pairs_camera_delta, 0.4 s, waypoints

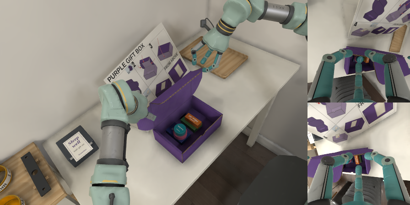R 181 -147 823, -33 61 72, 94 22 25, 35, tips 0 -26 147, 22 13 146, -22 13 146. L -41 30 729, 19 16 97, -2 -99 16, 35, tips 0 26 147, 23 -13 146, -22 -13 146. Base. Camera 798, -13 -63 -76

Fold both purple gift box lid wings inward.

R: position x=-9 y=+10 z=+13 rotation rx=+0.4 ry=-0.6 rz=-0.5 grip=+1 thumb thumb_x=+0 thumb_y=+0 thumb_z=-1 index index_x=+0 index_y=+0 index_z=+0 middle middle_x=+0 middle_y=+0 middle_z=+0 | L: position x=+4 y=-1 z=+7 rotation rx=-3.1 ry=-2.0 rz=+2.2 grip=+1 thumb thumb_x=+0 thumb_y=+0 thumb_z=+0 index index_x=+0 index_y=+0 index_z=+0 middle middle_x=+0 middle_y=+0 middle_z=+0 | base forward=+0 left=+0 turn_left=+0.0
